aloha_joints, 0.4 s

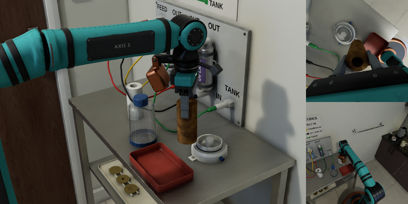R joints -7 -6 100 0 86 -138, 594 65 181, 1 0 -100, -57 -82 0, 57. Camera 182 -844 719, 29 84 -46, 94 -34 -4
[-0.123, -0.105, 1.739, -0.001, 1.497, -2.407, 0.51]

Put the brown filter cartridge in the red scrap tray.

[-0.121, -0.253, 1.927, -0.001, 1.465, -2.409, 0.42]
